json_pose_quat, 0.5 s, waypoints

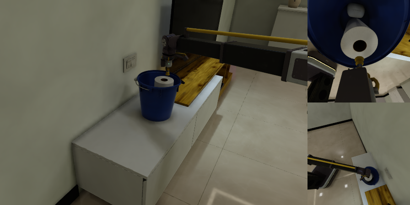R 230 -951 271, -7 -7 -99, -31 -95 9, 40. Camera 802 162 793, -36 -79 -49, -92 38 6
{"arm": {"position": [0.230, -0.951, 0.271], "rotation": [0.041, 0.986, -0.159, -0.029], "gripper": 0.040}}

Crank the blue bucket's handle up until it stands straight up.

{"arm": {"position": [0.406, -1.002, 0.266], "rotation": [0.183, 0.959, -0.154, -0.154]}}
